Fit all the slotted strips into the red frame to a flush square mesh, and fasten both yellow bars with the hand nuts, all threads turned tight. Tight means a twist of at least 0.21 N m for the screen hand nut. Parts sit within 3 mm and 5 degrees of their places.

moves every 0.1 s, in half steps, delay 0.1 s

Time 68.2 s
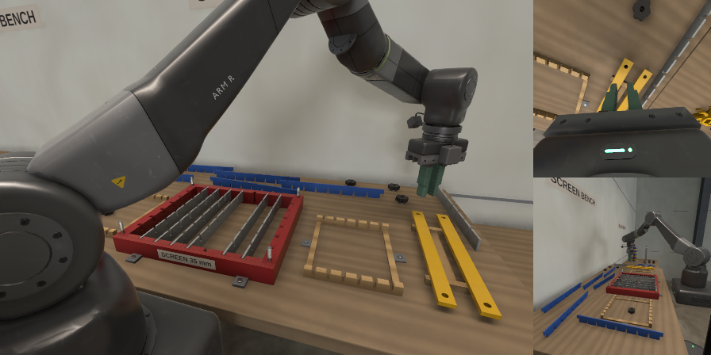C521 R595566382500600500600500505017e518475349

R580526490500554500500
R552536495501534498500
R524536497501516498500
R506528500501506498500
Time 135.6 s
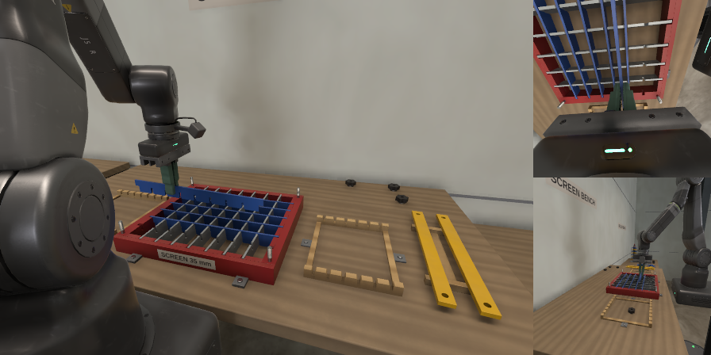C521 R443562378496600503470502405004e436426326

R519528435
R511536462
R505534485
R501524496
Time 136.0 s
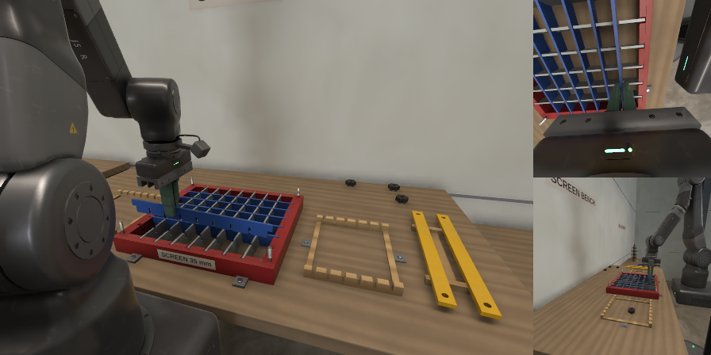C521 R445569368496600502470500405004e436427329

R501512498
hold
hold
hold
hold
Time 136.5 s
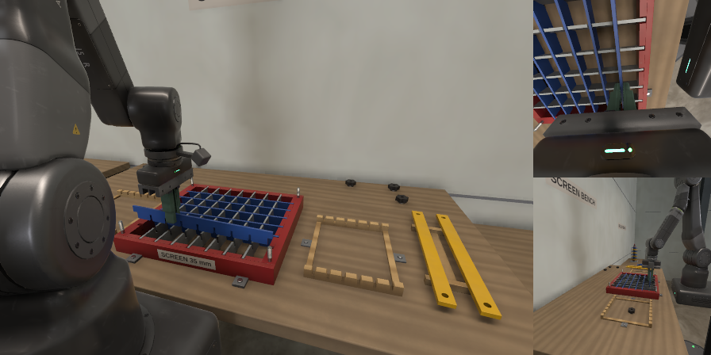C521 R445571368496600502470500405004e436428331

hold
R501498502
hold
hold
R500498500
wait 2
R501502498
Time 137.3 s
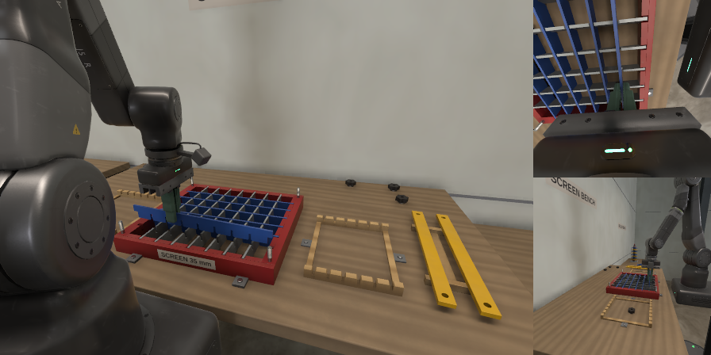C521 R445571369496600502470500405004e436428332

R500506500
R500514500
R501520498
R501522498
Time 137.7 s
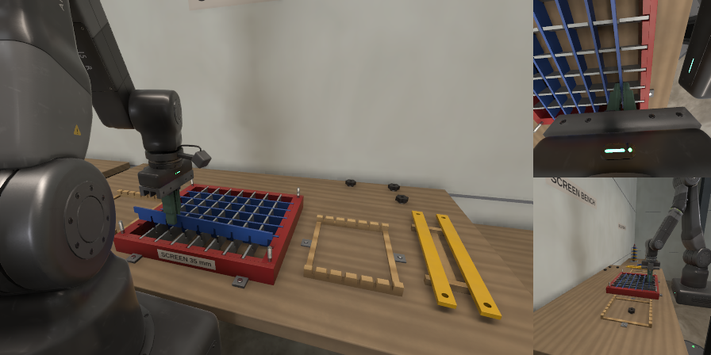C521 R445574369496600502470500405004e435430336

R501520498
R505514497
R509506497
R507504498499500498500
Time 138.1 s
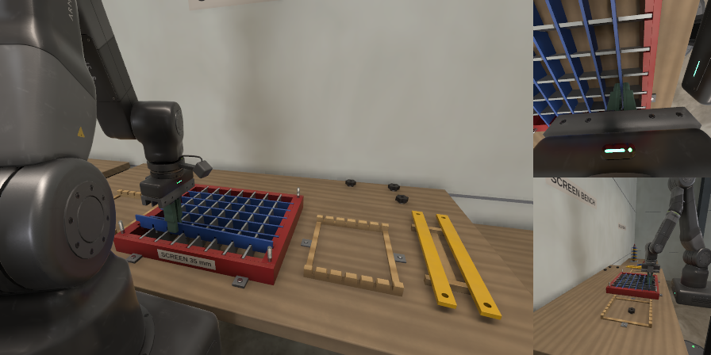C521 R446578369496600501470500405004e435431341

R505508497497500495500
R503512497498500493500
R501512496
R501512498499500496500
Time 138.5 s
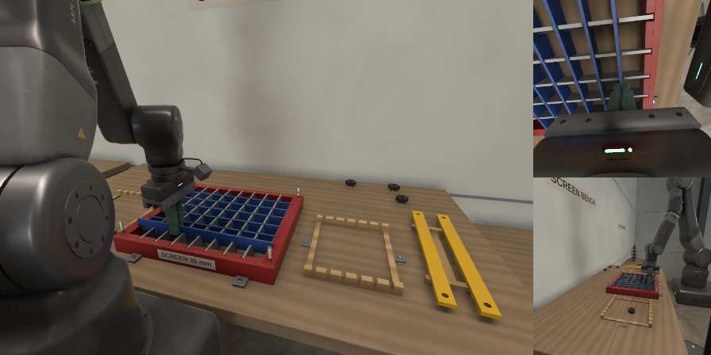C521 R446580369499600500470500405004e433433345

R500514500
R500512500
R500506500
hold
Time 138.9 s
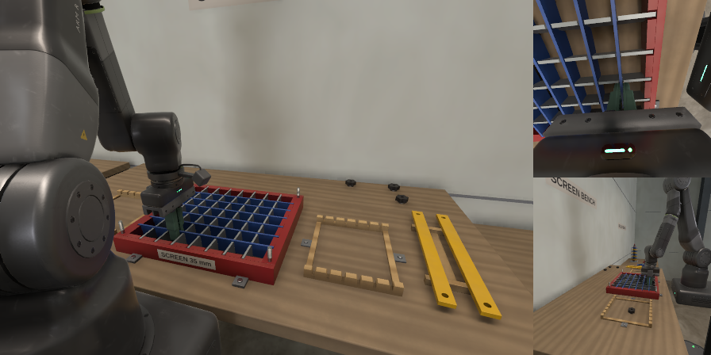C521 R446583369500600500470500405004e432435348

R502502499
hold
hold
R500504500500500500514
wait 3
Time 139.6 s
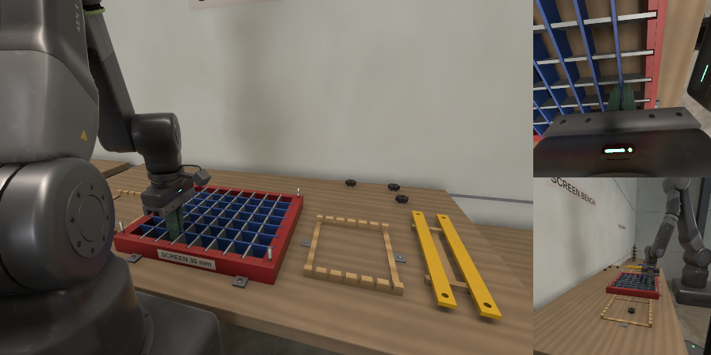C521 R446583369500600500470500405004e432435348

hold
hold
hold
R501498498
hold
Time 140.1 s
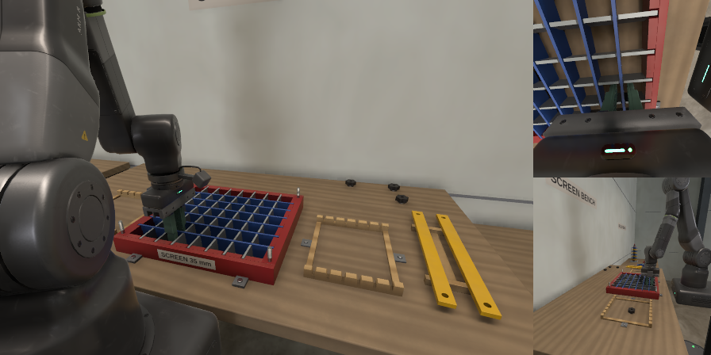C521 R446583369500600500470500405018e432435349

hold
R501486498
R502468499
R507446496500498500500
R518432495500494500522
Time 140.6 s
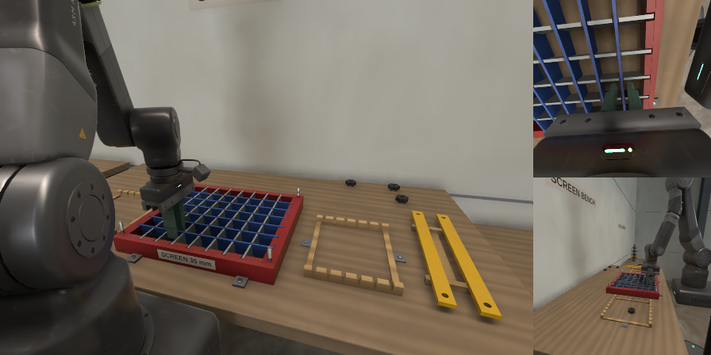C521 R446577369500600500470500405018e434431340

R544436492500486500500
R572452488500476500500
R603474483500466500500
R623490478500458500500
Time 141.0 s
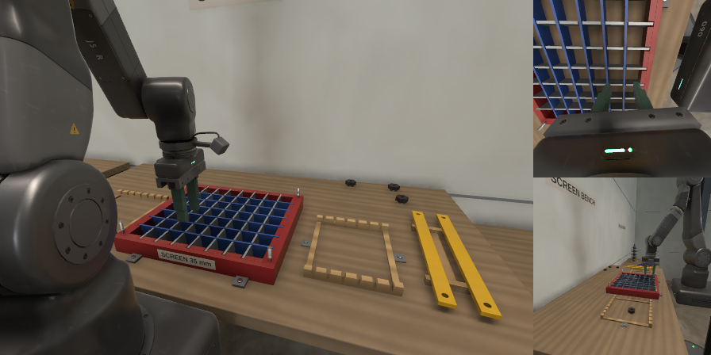C521 R460566366499600501486500401040e442426326

R634498477499454498500
R636502478499454498500
R637502476499454498500
R637502476501454498500
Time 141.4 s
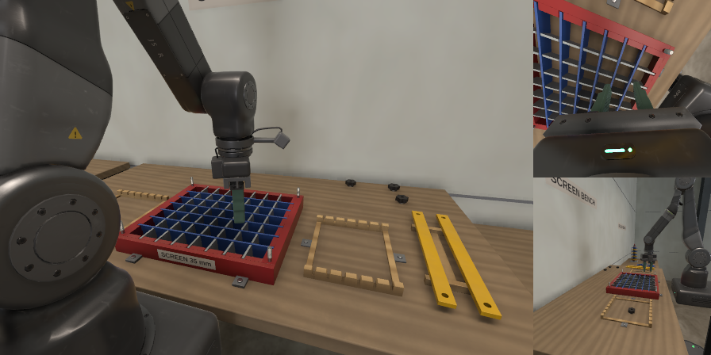C521 R489566361499600500520500402040e455428329

R637502476501454498500
R636502478499454498500
R637502476499454498500
R637502476499454498500
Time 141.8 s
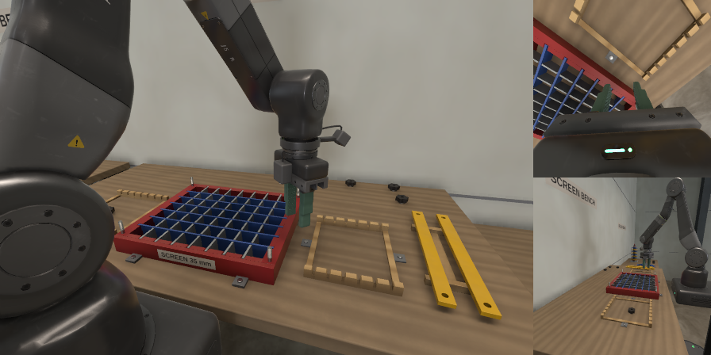C521 R518566356499600500551501414040e471432331

R637502476499454498500
R636500478501454498500
R636500478501454498500
R634502477499454498500
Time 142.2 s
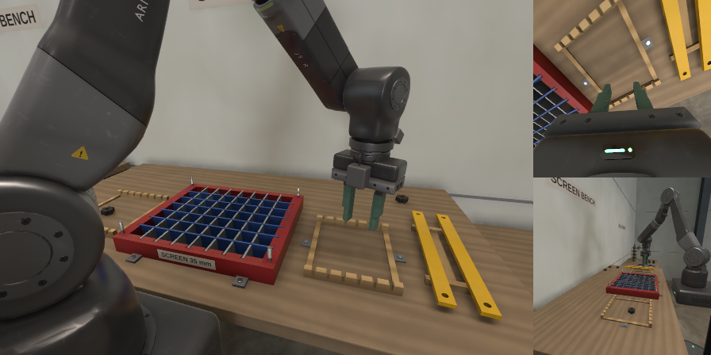C521 R547566351499600501577501436040e488439331

R625508479499458498500
R612516481501462498500
R584530485501472498500
R553540491501482498500
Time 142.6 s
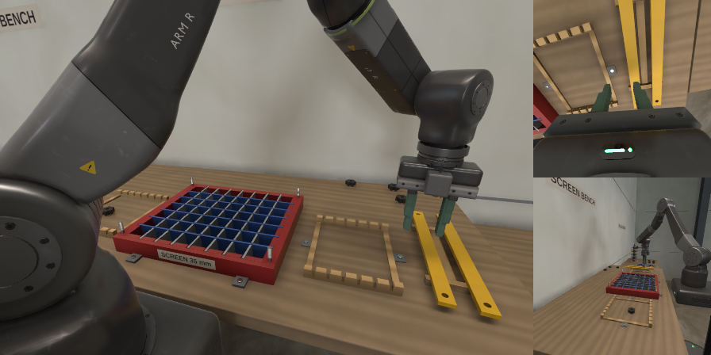C521 R571570347499600500591501459040e503449331

R525540495499490498500
R507530498
R498516499
hold
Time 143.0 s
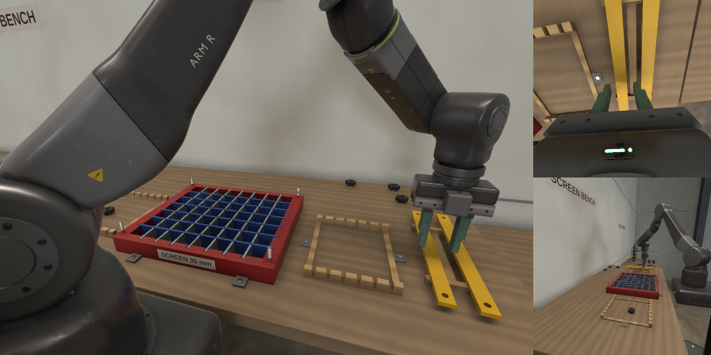C521 R574576347500600500593500464040e508454333

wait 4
R496498499
hold
R496498499
hold
hold
R500502508
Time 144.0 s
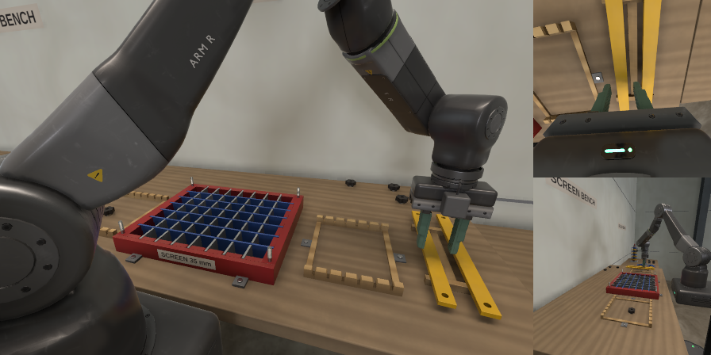C521 R574576346500600500593500463040e508454333

R502510515
R502520513
R501528504
R500528500
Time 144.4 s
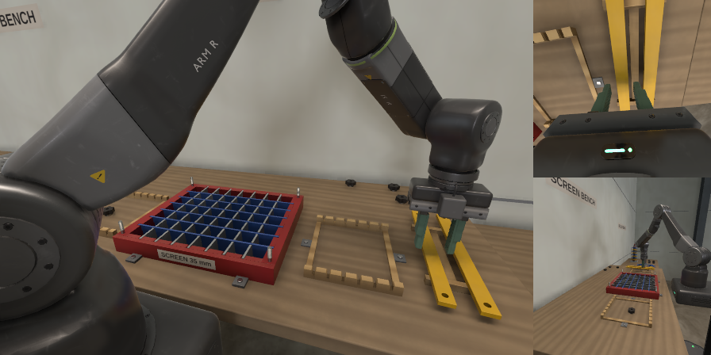C521 R575580349500600500593500463040e510457335

R498522499
R498510499
hold
hold
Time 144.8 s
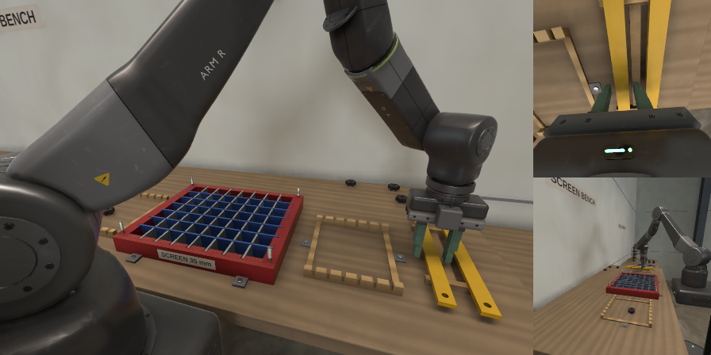C521 R575584349500600500593500463040e511458336

R499498498500500500460
hold
hold
R496498499
hold
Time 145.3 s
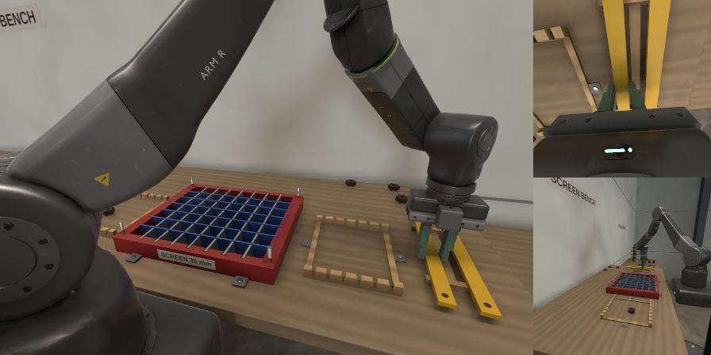C521 R575584349500600500593500463023e511459336

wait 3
R498484499
R498468499
R496442501
R489422501
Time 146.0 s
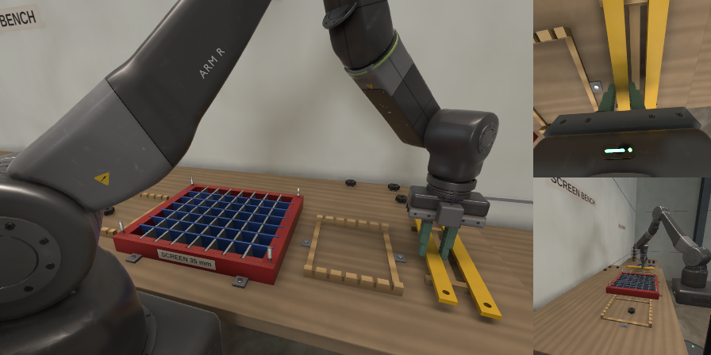C521 R575580349500600499593500463024e509455334

R469422507
R444436514502498501500
R412458522
R390478528502498501500
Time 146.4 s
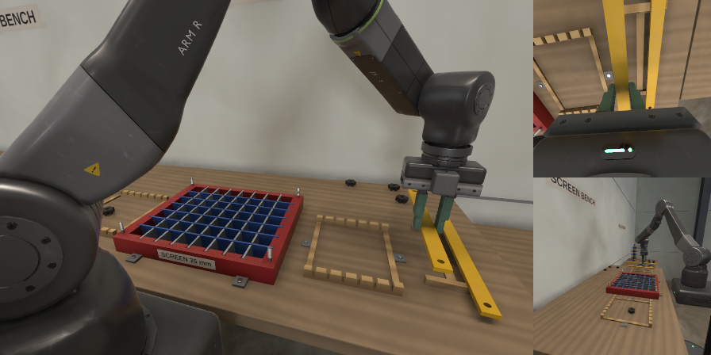C521 R566566351500600500593500464024e497445332

R374492529500496500500
R372496531500496500500
R369496532502496501500
R372496531502496501500
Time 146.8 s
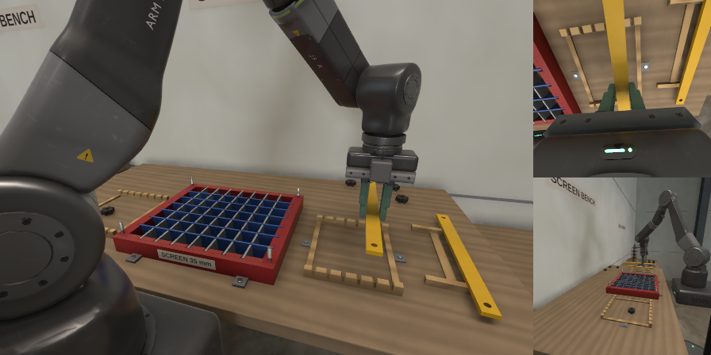C521 R540565358500600499594500466024e480437333

R372496531502496501500
R376500530
R396504525502498501500
R421510520500498500500
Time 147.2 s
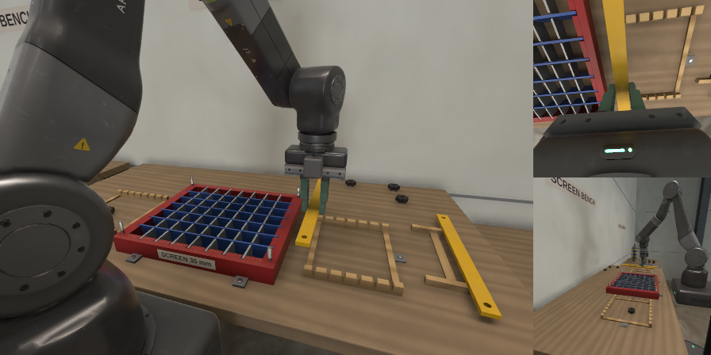C521 R514565365500600500595500469024e466432334

R452512513
R477510506502498501500
R492504500
hold
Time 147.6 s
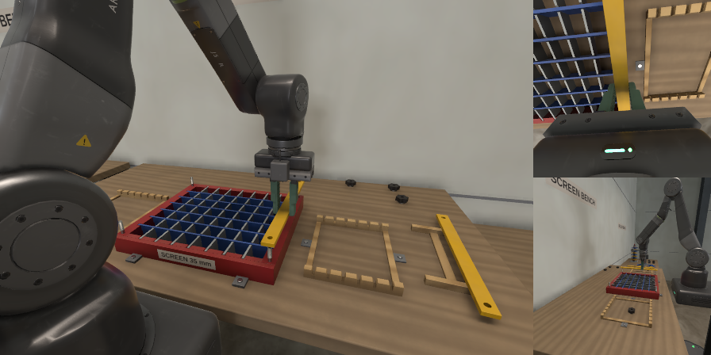C521 R505568367500600500595500470024e464432336

hold
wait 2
R500500500
R500504500
R498508499
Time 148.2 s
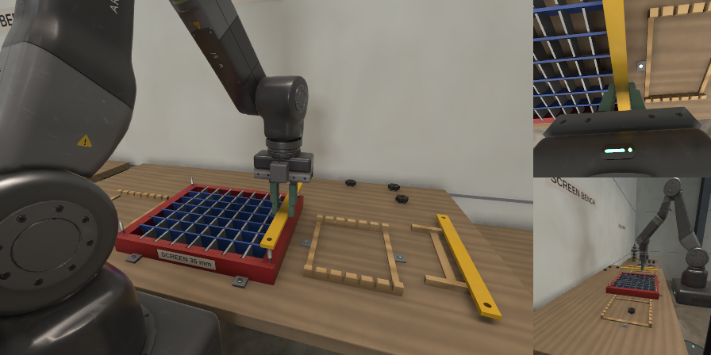C521 R505569367500600500595500470024e465433337

R498508499
R498510499
R499510498
R499506498
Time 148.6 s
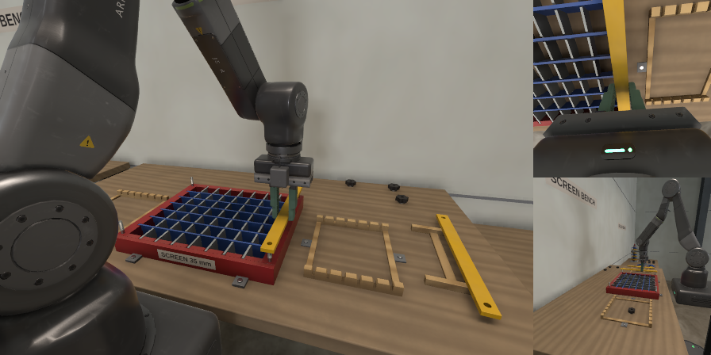C521 R505571367500600500595500470024e466434339

hold
hold
hold
R498506499
R498516499
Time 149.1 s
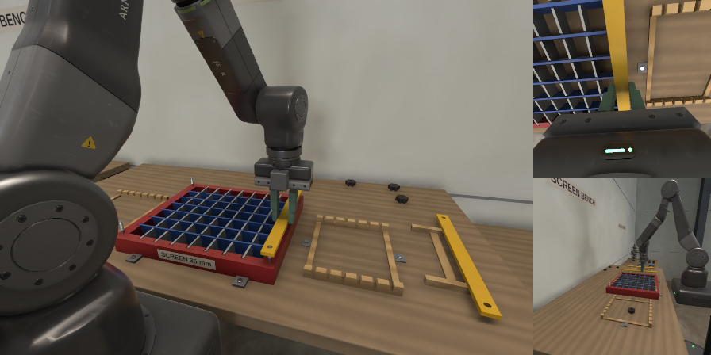C521 R505572367500600500595500470024e467434340

R498520499
R499518498
R499512498
R498506499
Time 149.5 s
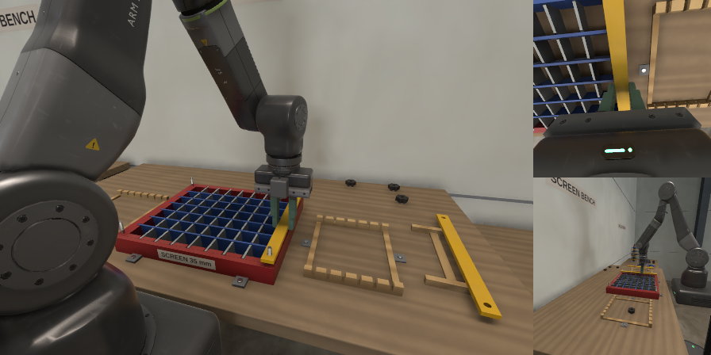C521 R505577367500600500595500470024e469437343

R498500499
hold
hold
R498500499500500500516
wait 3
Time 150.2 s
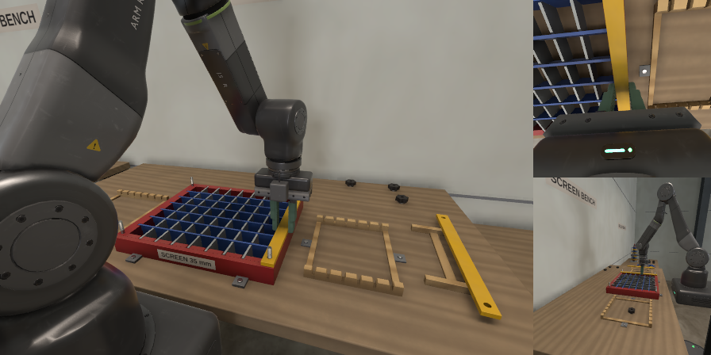C521 R505578367500600500595500470024e469437344

hold
hold
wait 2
R501484498
R503468497
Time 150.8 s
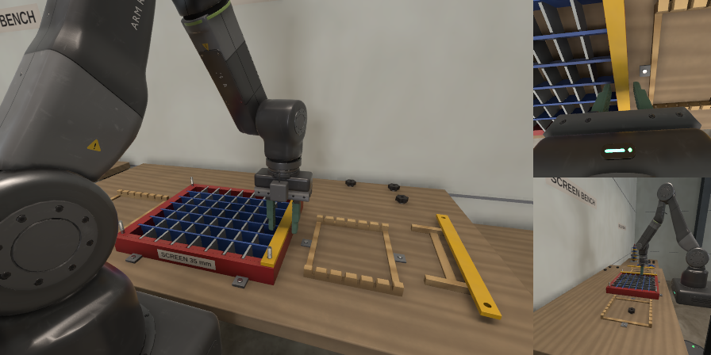C521 R505578367500600500595500470040e469436343

R519452491
R542448485500502500500
R578458475
R608476467500502500500
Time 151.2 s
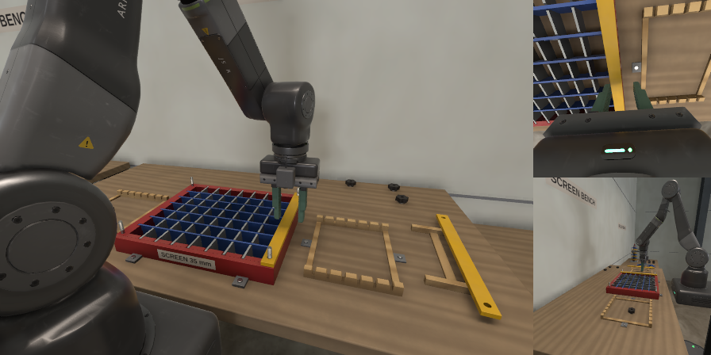C521 R511568365500600500595500469040e469433335

R627492460500504500500
R634498456
R637500455501504498500
R638500458
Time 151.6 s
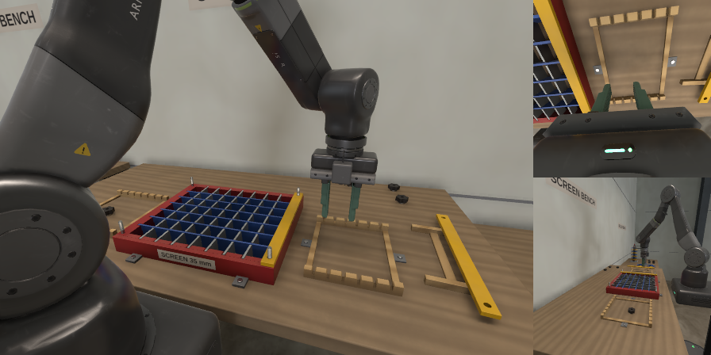C521 R538566357499600500594501467040e485438333

R638500458499502498500
R636500457498504499500
R631504460
R620512463501502498500
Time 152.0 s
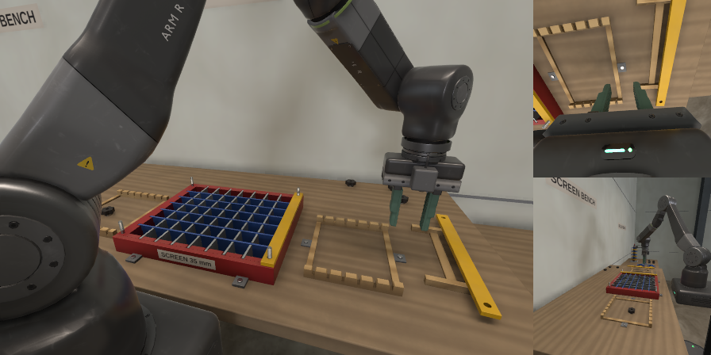C521 R568566347499600500594501465040e503449330

R590526471501502498500
R560538480
R530540490499502498500
R507532496
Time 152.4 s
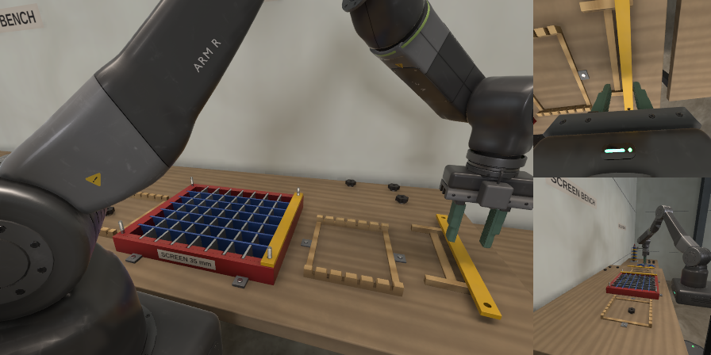C521 R586573342499600500593501464040e514458330

R498516499
hold
R498500499
hold
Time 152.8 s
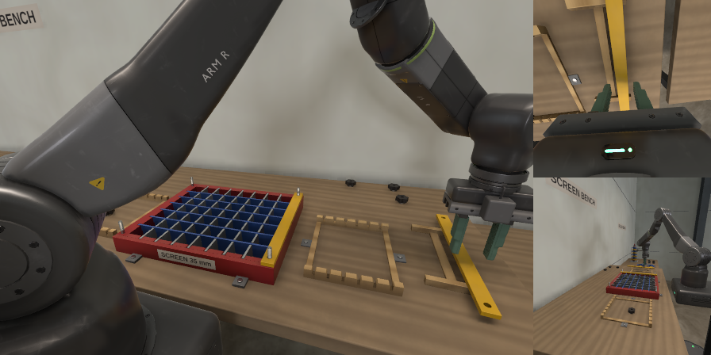C521 R587576342500600500593500463040e515460330

R498500501
R500502508
R502510513
R503520511
R501528504
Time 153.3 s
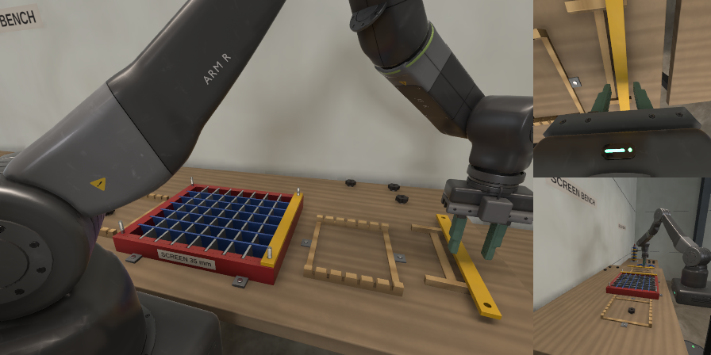C521 R587578344500600500593500463040e516462332

R498528499
R496522499
R498510499
hold
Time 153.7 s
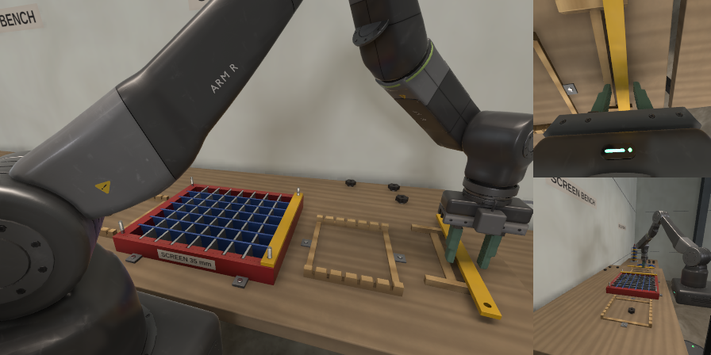C521 R587584344500600500593500463040e518464333

hold
R496498499500500500460
hold
hold
hold
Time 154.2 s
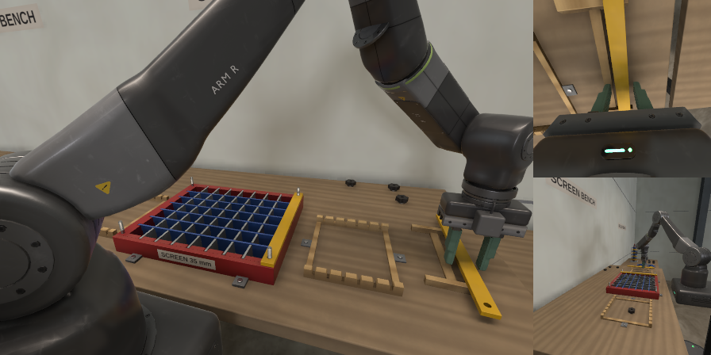C521 R587584344500600500593500463025e518464333

hold
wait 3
R499482498
R498464499
R496438501
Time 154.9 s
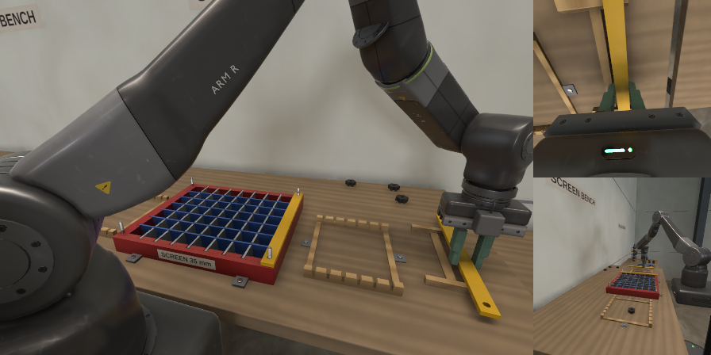C521 R587582344499600499593500463024e517463332

R484418504
R460420509
R432438517502498499500
R402464529
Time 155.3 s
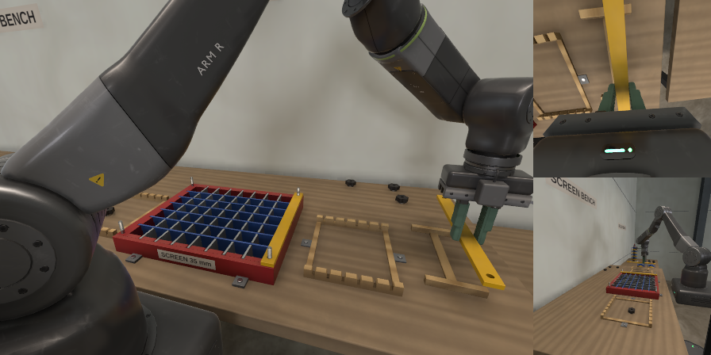C521 R582568346500600500593500463024e507452331

R379482535
R368492538500498500500
R363496539
R363496539
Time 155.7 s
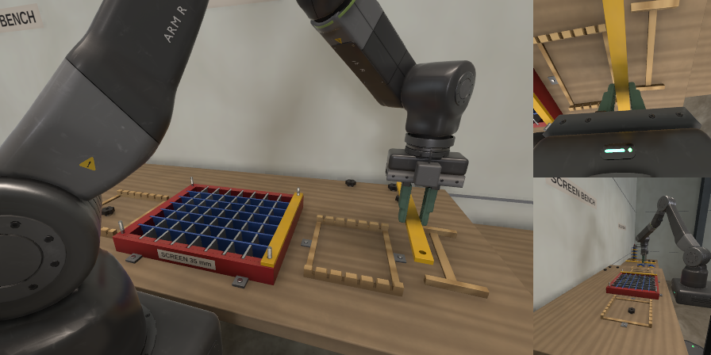C521 R556565353501600500594499465024e490441333

R364496537502498501500
R366496537
R365496539501498502500
R365496539
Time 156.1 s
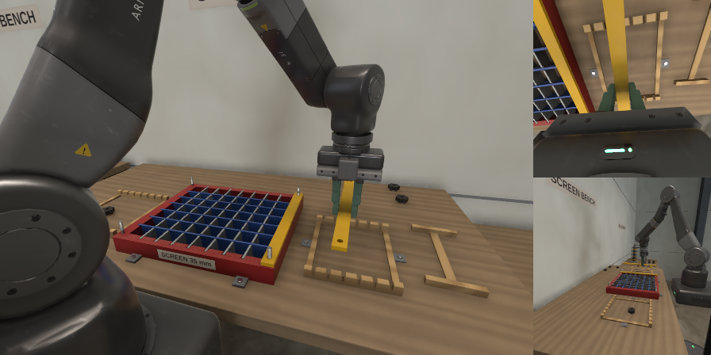C521 R527565362501600500594499465024e473434334

R363496539500498500500
R363496539
R365496539502498501500
R365496539
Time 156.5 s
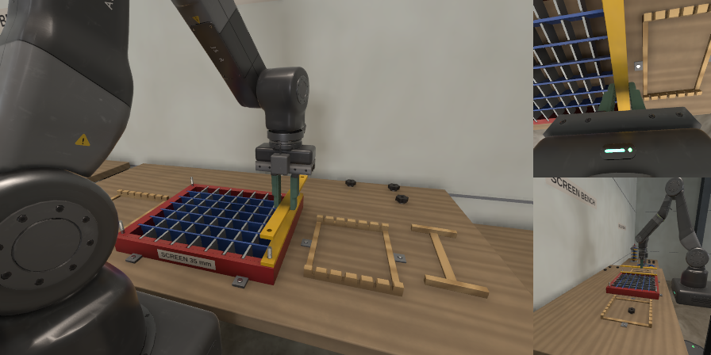C521 R498565370501600499594499466024e457430334

R365496541502498501500
R365496541
R365496539501498502500
R365498539501498502500
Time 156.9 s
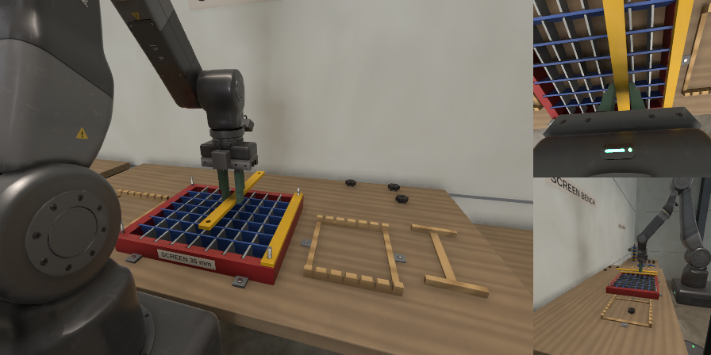C521 R470565379501600499595499468024e444429334

R365498541
R364496543502498501500
R369498540
R388504533501498502500
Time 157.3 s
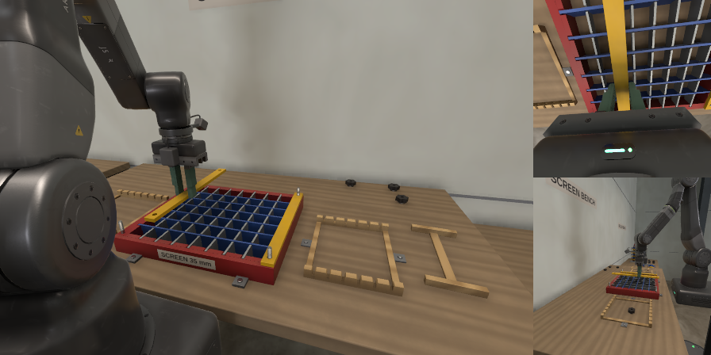C521 R441565387501600499595499469024e432430336

R412510528501498502500
R446512519
R474512509
R493506504
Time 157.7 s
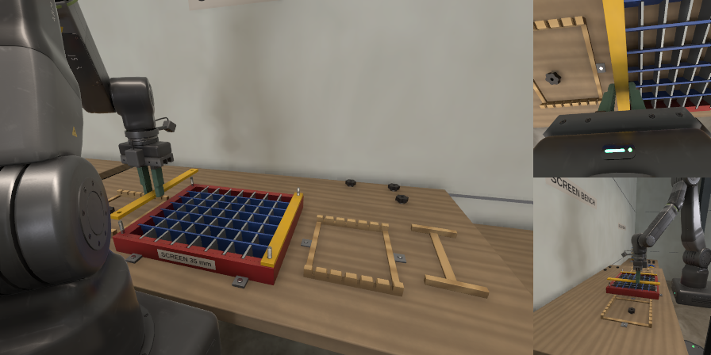C521 R425567392500600500595500470024e425432341

hold
hold
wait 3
R504496499
hold
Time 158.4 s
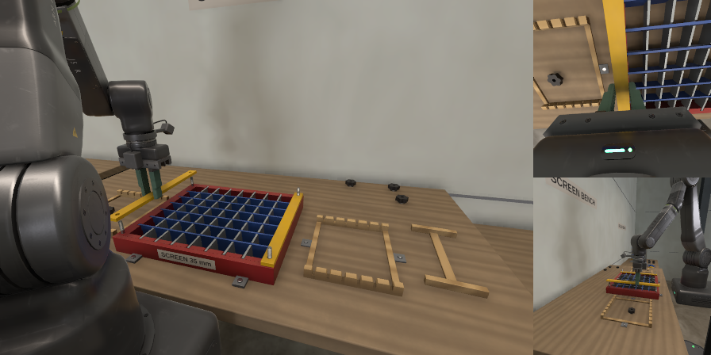C521 R424568393500600500595500470024e425433341

hold
hold
R501500498
R501504496
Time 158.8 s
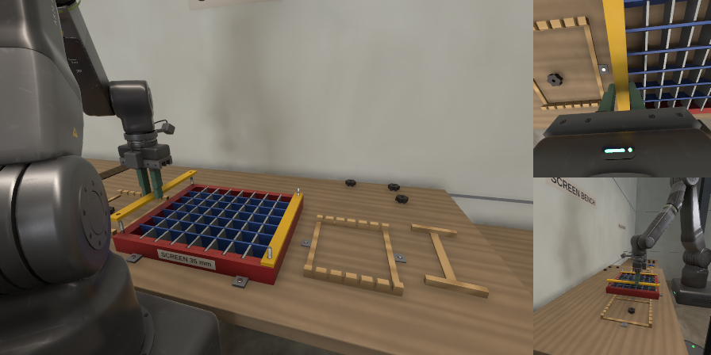C521 R425568393500600500595500470024e425433342

R501508496
R501508498
R501510498
R501510498
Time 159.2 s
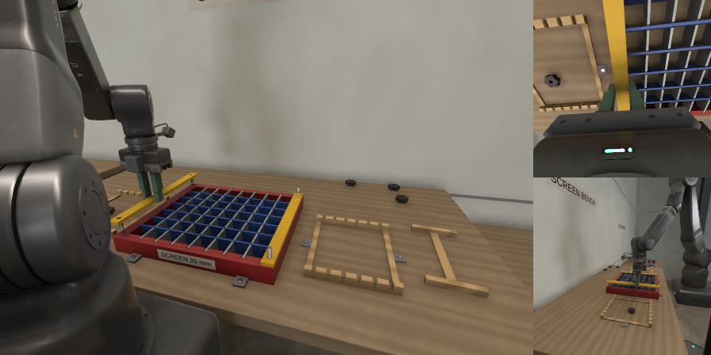C521 R425571392500600500595500470024e424434344

hold
hold
hold
R502506499
R502516499
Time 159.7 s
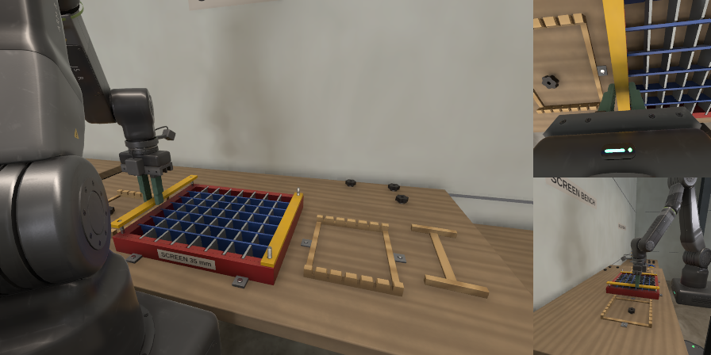C521 R425572393500600500595500470024e424435345

R501522498
R501518498
R501512498
R501506498
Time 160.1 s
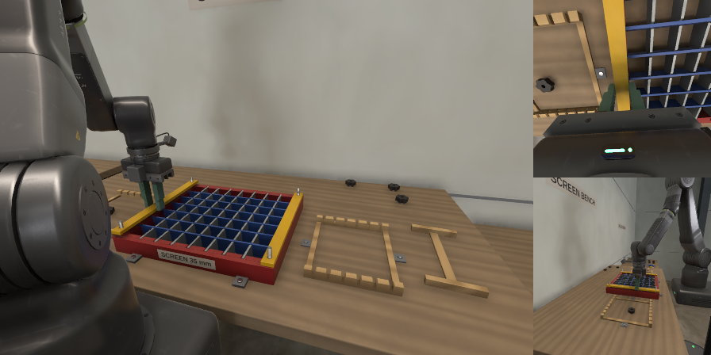C521 R425577392500600500595500470024e423437349

hold
R501498498
hold
hold
R502500499500500500524
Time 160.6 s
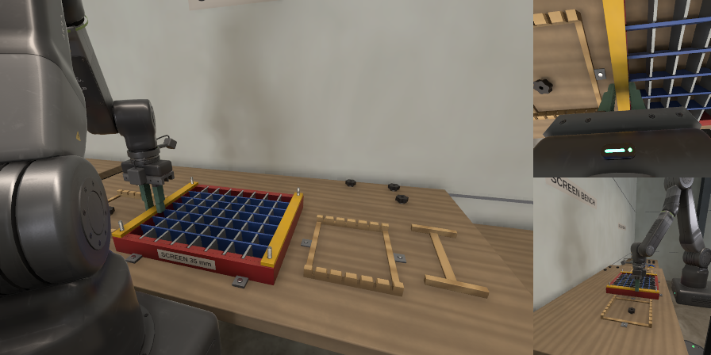C521 R425578393500600500595500470024e422437350

hold
hold
hold
R501500498
hold
